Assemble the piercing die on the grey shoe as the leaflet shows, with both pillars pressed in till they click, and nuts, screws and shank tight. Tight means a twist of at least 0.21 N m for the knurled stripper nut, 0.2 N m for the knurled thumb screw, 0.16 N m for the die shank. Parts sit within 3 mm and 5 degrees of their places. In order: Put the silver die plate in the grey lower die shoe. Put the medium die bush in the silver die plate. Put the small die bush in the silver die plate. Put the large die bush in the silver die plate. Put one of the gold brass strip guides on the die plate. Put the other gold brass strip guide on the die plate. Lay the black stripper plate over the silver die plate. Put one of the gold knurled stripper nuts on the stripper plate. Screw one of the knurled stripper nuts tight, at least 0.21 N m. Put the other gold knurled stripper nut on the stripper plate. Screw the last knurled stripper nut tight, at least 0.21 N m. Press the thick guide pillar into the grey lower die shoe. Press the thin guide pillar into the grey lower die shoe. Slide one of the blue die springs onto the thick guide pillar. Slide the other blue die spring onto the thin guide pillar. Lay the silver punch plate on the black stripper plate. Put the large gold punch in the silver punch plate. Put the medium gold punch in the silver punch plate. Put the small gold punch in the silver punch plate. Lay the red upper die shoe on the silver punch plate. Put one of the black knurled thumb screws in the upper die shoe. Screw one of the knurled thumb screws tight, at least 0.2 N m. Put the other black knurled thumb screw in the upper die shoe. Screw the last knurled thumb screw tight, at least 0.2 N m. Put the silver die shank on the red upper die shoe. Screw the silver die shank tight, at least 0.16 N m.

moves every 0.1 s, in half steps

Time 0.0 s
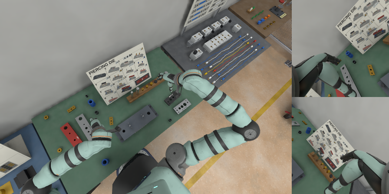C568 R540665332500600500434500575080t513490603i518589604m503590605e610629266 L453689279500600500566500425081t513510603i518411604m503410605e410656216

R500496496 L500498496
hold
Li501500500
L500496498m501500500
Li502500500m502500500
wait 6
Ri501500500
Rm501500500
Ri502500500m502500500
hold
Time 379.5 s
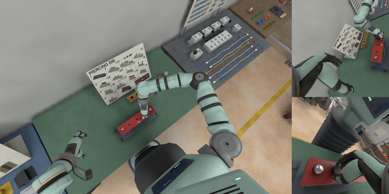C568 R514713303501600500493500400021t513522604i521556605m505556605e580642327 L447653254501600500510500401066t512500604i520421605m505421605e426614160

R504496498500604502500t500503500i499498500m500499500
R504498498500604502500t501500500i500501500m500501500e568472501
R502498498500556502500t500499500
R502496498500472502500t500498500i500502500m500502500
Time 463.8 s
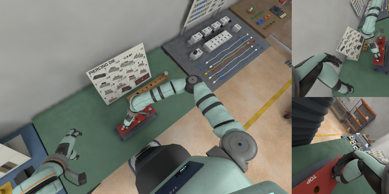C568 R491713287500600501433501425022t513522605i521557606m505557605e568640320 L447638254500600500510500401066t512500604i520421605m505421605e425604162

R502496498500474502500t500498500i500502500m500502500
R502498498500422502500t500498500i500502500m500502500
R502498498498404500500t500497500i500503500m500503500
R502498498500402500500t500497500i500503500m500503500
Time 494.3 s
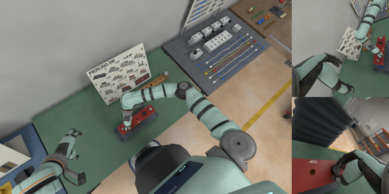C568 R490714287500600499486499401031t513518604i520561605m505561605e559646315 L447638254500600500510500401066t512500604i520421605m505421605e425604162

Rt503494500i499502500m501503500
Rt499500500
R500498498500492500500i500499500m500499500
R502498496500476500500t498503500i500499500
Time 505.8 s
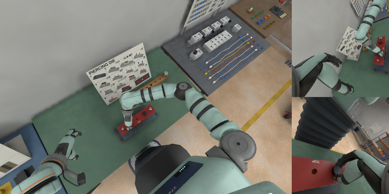C568 R492714286500600499495499400020t507522604i521555605m509556606e559647314 L446638254500600500510500401066t512500604i520421605m505421605e425604162

R506498502t501499500i500502500m501502500
Rt501498500i500502500m501502499
Rt503493500i500506500m500505499
Rt504494500i499506500m498505499
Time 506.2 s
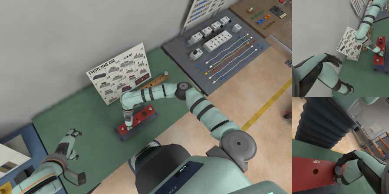C568 R492714287500600499494499400026t508520604i521558605m510560606e559647314 L447638254500600500510500401066t512500604i520421605m505421605e425604162

Rt504497500i499504500m496503499
Ri499501500m497500500
R502496498500496502500t502501500m498499500
R500496496500482502500
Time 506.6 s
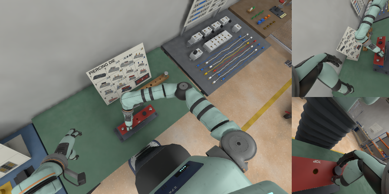C568 R492714287500600499496499400033t512517604i520562605m506563605e559647314 L447638254500600500510500401066t512500604i520421605m505421605e425604161

R498498496502464500500
R498498496502446500500
R500498498500436500500
R502496498500432500500
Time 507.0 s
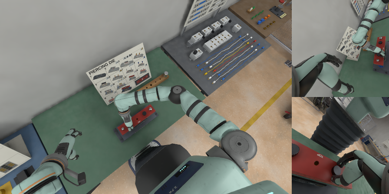C568 R491714286500600500532500405032t512517604i520562605m506562605e549647309 L446638254500600500510500401066t512500604i520421605m505421605e425604161

R502496498500442500500
R504498500502470500500
R506496500502492500500
hold
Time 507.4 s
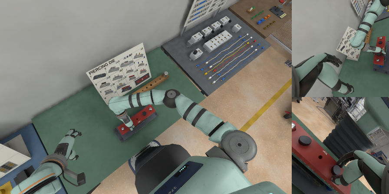C568 R491714286500600500556500417032t512517604i520562605m506562605e544647305 L446638254500600500510500401066t512500604i520421605m505421605e425604162

R504498500t500503500i500496500m500496500
Rt500504500m500495500
Ri500496500
Rt500503500i500495500m500495500
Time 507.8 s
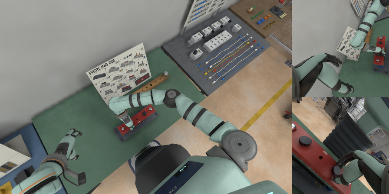C568 R491714286500600500556500417025t513520604i520558605m506558605e544647304 L447638254500600500510500401066t512500604i520421605m505421605e425604162

Rt500503500m500495500
Rt500498500i500495500m500495500
Rt500501500i500499500m500499500
Rt501514496i499493498m499494497
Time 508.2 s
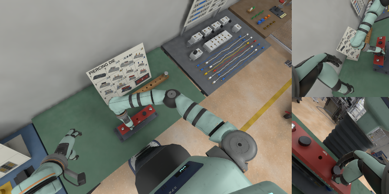C568 R491714286500600500556500417023t512519604i520555606m506555606e544647304 L447638254500600500510500401066t512500604i520421605m505421605e425604162

Rt503527491i498488496m499489495
Rt504531487i498485494m499486493
R502496500500506500500t504529488
R502496502500518500500t504530488i497484494m499486494
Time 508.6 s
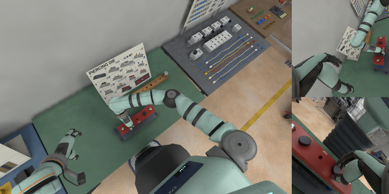C568 R491714286500600500554500416018t512523604i521555605m505554605e544647304 L446638254500600500510500401066t512500604i520421605m505421605e425604162

R504496504500530500500t503524491i497486495m500488495e516496516
R504496504500534502500t504523492i497486496
R502496504500536502500t506526490i497485495m500486494
R504496506500536500500t508529488i497483494m499484493
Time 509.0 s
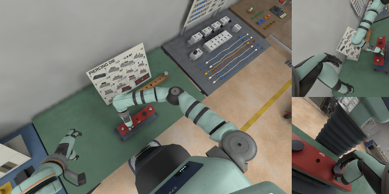C568 R491714287500600500533500406018t509524603i521555605m505555605e549647309 L447638254500600500510500401066t512500604i520421605m505421605e425604162

R504498504500536500500
R504496502500536500500m500483492
R504496502500536500500t513527489
R506496502500536500500
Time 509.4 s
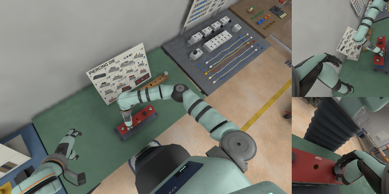C568 R492714287500600500508500400016t505525603i522553605m505555605e555647312 L446638254500600500510500401066t512500604i520421605m505421605e425604162

R506496502500532502500t515528488
hold
R504496502500506500500t517528488m498481491
R502496502
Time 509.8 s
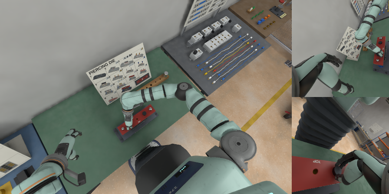C568 R492714287500600499494499400016t505525603i522552605m505556606e559648314 L447638254500600500510500401066t512500604i520421605m505421605e425604162

Rt518528488
Rt512518495i497491497m501488495
Rt501503499i499498499m503498499
Rt499499500i499500500m503502500
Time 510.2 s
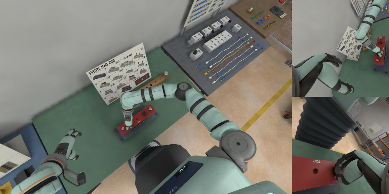C568 R492714287500600499494499400016t505525603i522553605m503555605e559647314 L446638254500600500510500401066t512500604i520421605m505421605e425604162

Rt499498500i500501500m502502500
Rt500498500i499501500m501502500
Rt500497500i500501500m500502500
Rt503493500i499507499m500505499
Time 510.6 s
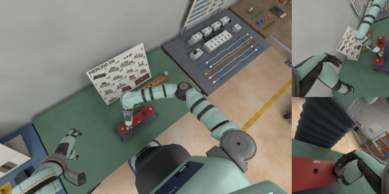C568 R492714287500600500494500400022t504523603i522556606m505559606e559647314 L447638254500600500510500401066t512500604i520421605m505421605e425604162

Rt505494501i499507499m500505499
Rt506496501i499507499m501503499
Rt505499501i498502500m501499500
R504498498500494500500t504500501
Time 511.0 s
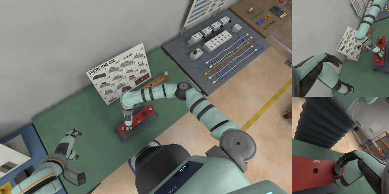C568 R492714287500600500493500400033t510517604i521563605m505563605e559647314 L446638254500600500510500401066t512500604i520421605m505421605e425604162

R502498494500480500500i499499501
R498498492500462502500
R498496496502446502500e448492472
R500496498502436500500
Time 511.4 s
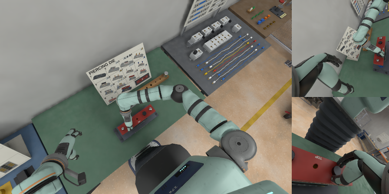C568 R491714286499600500520500402032t512517605i520562605m505562605e552647311 L447638254500600500510500401066t512500604i520421605m505421605e425604161

R502496498500432500500
R504498498500444500500
R504498500502470500500
hold
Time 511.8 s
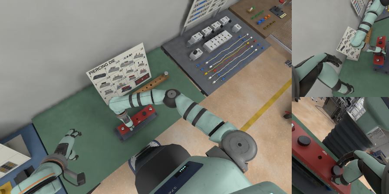C568 R491714286500600499556500417032t512517605i520562606m505562605e544646304 L446638254500600500510500401066t512500604i520421605m505421605e425604162

hold
Rt500505500i500495500m500496500
Ri500494500m500495500
Rt500505500i500494500m500495500
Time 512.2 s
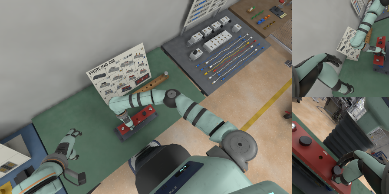C568 R491714286500600500556500417026t512520605i520558606m505559605e544646304 L447638254500600500510500401066t512500604i520421605m505421605e425604162

Rt500501500i500494500m500495500
Ri500496500m500495500
Ri500499500m500495500
Rt501505499i499496499m500499499
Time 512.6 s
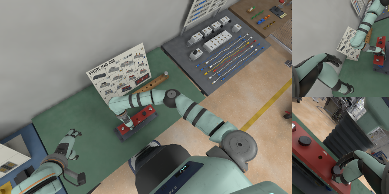C568 R491714286500600500556500417022t512520605i520555606m505554606e544646304 L447638254500600500510500401066t512500604i520421605m505421605e425604162

Rt502518495i499490497m500494497
Rt503526491i498487495m499491495
Rt502524492i498487496m499490496
R504496500500506500500i498487496
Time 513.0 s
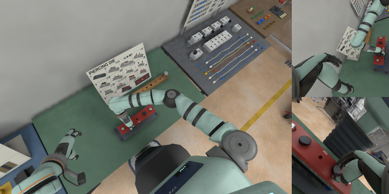C568 R491714286500600500556500417019t512523604i520555606m505554605e544646304 L446638254500600500510500401066t512500604i520421605m505421605e425604162

R504496502500518500500i498486496
R502496502500530500500
R504496504500534500500t504525490i497485494m500489495
R504496504500534500500t506528489i497483494m500487494
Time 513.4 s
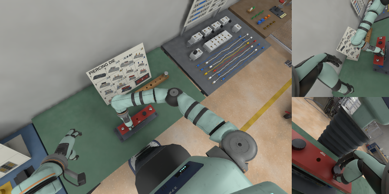C568 R491714287500600500539500408018t509524604i521554606m505554605e547647307 L447638254500600500510500401066t512500604i520421605m505421605e425604162

R504496504500536500500t508530487i496482493m500485493e526496520
R504496504500536502500
R504496504500536502500t511530487
R504496504500536500500t513529487
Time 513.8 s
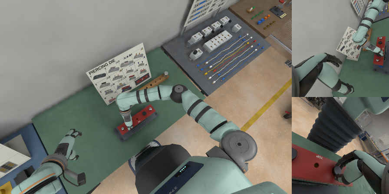C568 R492714287500600500514500401017t504525603i520553605m506555605e554647311 L447638254500600500510500401066t512500604i520421605m505421605e425604162

R504496502500536500500
R504496502500532502500t517529487m499483492
R504496502500518502500
R502496502t519530487
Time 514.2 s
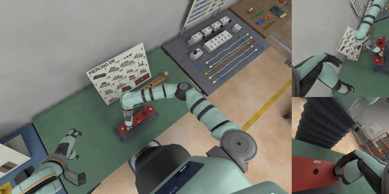C568 R492714287500600500495500400016t504525603i520552605m507556605e559647314 L447638254500600500510500401066t512500604i520421605m505421605e425604162

Rm498481491
hold
R504498500500500500500t520530486
hold
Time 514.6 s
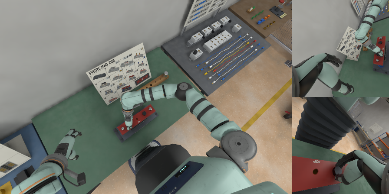C568 R492714287500600499495499400017t505525603i520552605m507556605e559647314 L446638254500600500510500401066t512500604i520421605m505421605e425604162

hold
Rt520531485
R504498500500500500500
hold
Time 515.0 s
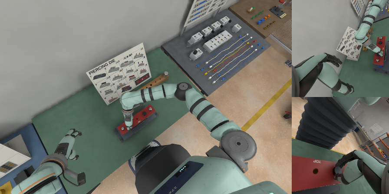C568 R492714287500600499496499400017t508524604i520553605m507556605e559647314 L446638254500600500510500401066t512500604i520421605m505421605e425604162

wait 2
Rt514526489i498487495m497483492
Rt507510498i499495499m498494498
Rt500499500i500501500m501500500
Rt500499500i499502500m501501500
Rt501498500i499502500m501502500
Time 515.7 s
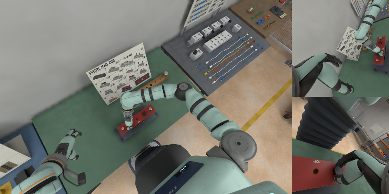C568 R492714287500600499496499400022t507521604i520554606m507558606e559647314 L447638254500600500510500401066t512500604i520421605m505421605e425604162

Rt501498500i499502500m501502500
Rt501495500i500505500m500504500
R502496498t503491500i500512499m499510499
Rt504493500m498508499
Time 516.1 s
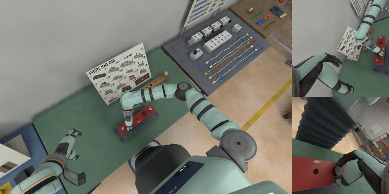C568 R492714287500600499496499400035t509516604i520562605m507565605e559647314 L447638254500600500510500401066t512500604i520421605m505421605e425604161

Ri500506500m498504500
Rm499499500
Rt501500500
hold
R500498498500502500500
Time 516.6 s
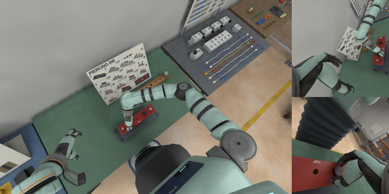C568 R492714287500600499495499400040t512513604i520566605m506566605e559647314 L447638254500600500510500401066t512500604i520421605m505421605e425604161

R498496496500504500500
hold
hold
hold
R504480500
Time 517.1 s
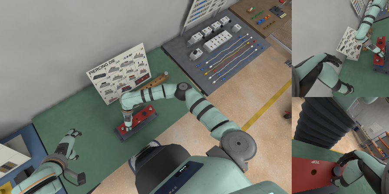C568 R491714286500600499494499400040t512513604i520566605m506565605e558647314 L446638254500600500510500401066t512500604i520421605m505421605e425604161

R508460504502504502500t501497500i500503500m500503500
R520452522502514502500
R534452544500526500500
R542460556498534500500
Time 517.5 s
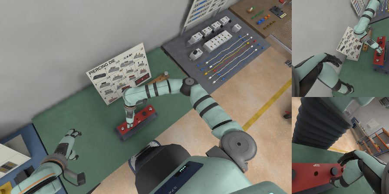C568 R495705291500600501483501401044t513511604i520568605m506568605e566641319 L446638254500600500510500401066t512500604i520421605m505421605e425604161

R545472560498536500500
R545482562498536500500
R543486562500536500500e566482515
R545490560500536498500e564482511
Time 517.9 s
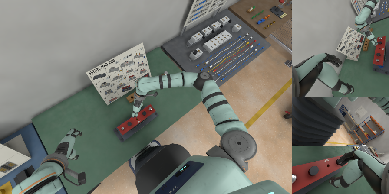C568 R504701305499600500456500410045t513511604i520569605m506568605e582637324 L447638254500600500510500401066t512500604i520421605m505421605e425604161

R545492560500536500500e564488507
R543494560500538500500e556486504
R543496560500536500500
R545498562500536500500
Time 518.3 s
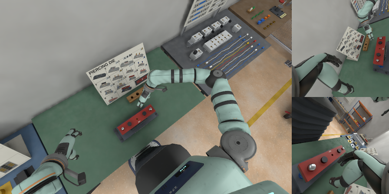C568 R514700319500600500433500426045t513511604i520569605m506568605e595634325 L447638254500600500510500401066t512500604i520421605m505421605e425604161

R545500562500536500500
R543500560500536500500
R543500560500538500500
R543502560500538500500
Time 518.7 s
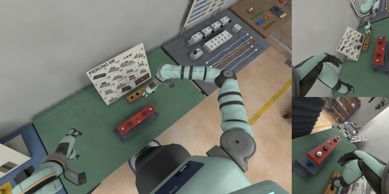C568 R523700333500600500415499448045t513511604i520569605m506568605e606633324 L447638254500600500510500401066t512500604i520421605m505421605e425604161

R543504560500536500500
R543506560500536500500e530492492
R543506560502536500500e528490492
R543508560502536500500e522494494
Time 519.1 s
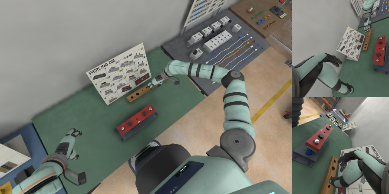C568 R532702347499600500404499473045t513511604i520569605m506568605e613631322 L447638254500600500510500401066t512500604i520421605m505421605e425604161

R543510560500536500500
R543510560500538500500
R541512558502538500500
R543514560502536500500
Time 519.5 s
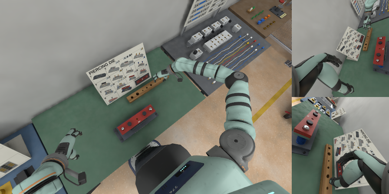C568 R542705361499600500400499502045t513511604i520569605m506568605e617632321 L447638254500600500510500401066t512500604i520421605m505421605e425604162

R543514560502536500500
R543520560500538500500
R543524560500538500500
R543528560502536500500
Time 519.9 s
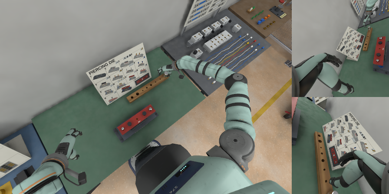C568 R551710375499600499404499529045t513511604i520569605m506568605e617635320 L447638254500600500510500401066t512500604i520421605m505421605e425604162

R541534560502536500500e480522504
R538546556502534500500
R532554548502530498500
R522550530502520498500
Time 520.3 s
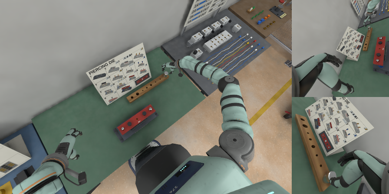C568 R560720387499600499415499552045t513511604i520569605m506568605e612642321 L447638254500600500510500401066t512500604i520421605m505421605e425604162

R510538512502510500500
R502522502
hold
hold
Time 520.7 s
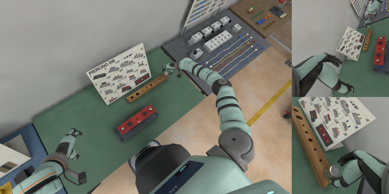C568 R561726389499600500417499556045t513511604i520569605m506568605e609647320 L447638254500600500510500401066t512500604i520421605m505421605e425604161

hold
hold
hold
R498496496
R496494496
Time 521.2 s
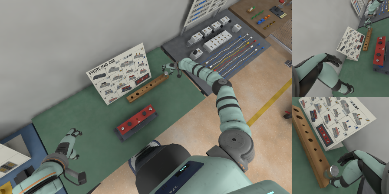C568 R561726389499600500417499556045t513511604i520569605m506568605e609647320 L447638254500600500510500401066t512500604i520421605m505421605e425604162

hold
R500496498
hold
R500498498
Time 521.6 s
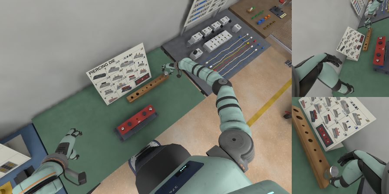C568 R560726389499600500417499556045t513511604i520569605m506568605e609647320 L447638254500600500510500401066t512500604i520421605m505421605e425604162

R500504498
R500514498500500498500t500503500i500498500m500498500
R502522498i500499500m500499500
R500528496t500507500i500497500m500497500
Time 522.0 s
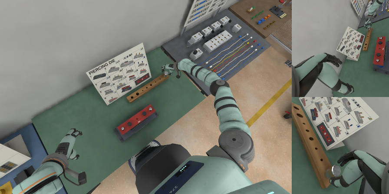C568 R560729389500600500417500556042t513512604i520568605m506567605e606650320 L447638254500600500510500401066t512500604i520421605m505421605e425604162

R500524498t500500501i500499500m500500501
R500516498t500504500i500497500m500498500
R502508498t500499500i500498500
R502500498
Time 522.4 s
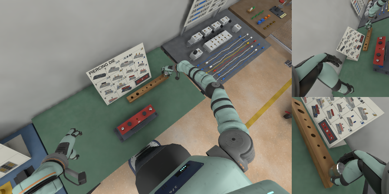C568 R560734389500600500417500556037t513515604i520565605m506566605e603654319 L447638254500600500510500401066t512500604i520421605m505421605e425604162

Rm500499500
Rt500502500i500498500m500498500
Rt500504500i500495500m500495500
Ri500495500
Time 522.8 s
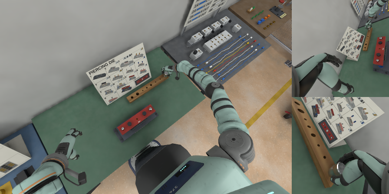C568 R560734389500600500417500556033t513517604i520562605m505562605e603654319 L447638254500600500510500401066t512500604i520421605m505421605e425604161

Rt500504500i500495500m500495500
Rt500504500i500495500m500495500
Rt500499500i500494500m500495500
Rt499500500i500499500m499500500
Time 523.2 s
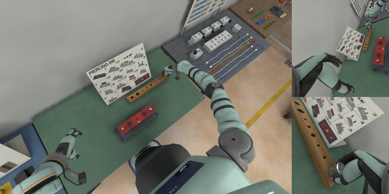C568 R560734389500600500417500556028t513517605i520558606m505558605e603654319 L447638254500600500510500401066t512500604i520421605m505421605e425604162

Rt500505499i499498499m500499499
Rt501511498i499497499m500498499
Rt501513497i499495498m500496498
Rt501511498m500496499
Rt501511498i500494499m500495499
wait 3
